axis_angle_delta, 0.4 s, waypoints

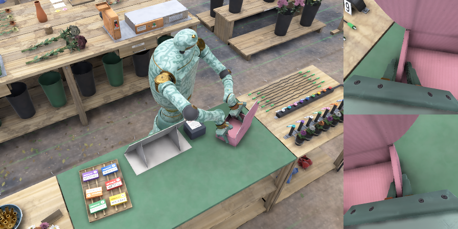R 552 -190 24, 50 -7 -86, -8 -100 3, 9. L 569 42 30, 59 10 -80, -9 -98 -19, 28. Base. Camera 856 -1459 1632, -35 59 -73, 87 50 -1

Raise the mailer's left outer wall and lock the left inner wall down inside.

right position: 0.2 -0.2 -0.4; rotation: -0.98 -0.19 -0.08 2.4; gripper: 0.0
left position: 0.2 -0.2 -1.3; rotation: 0.34 -0.92 0.21 0.6
base: 0.0 0.0 0.0
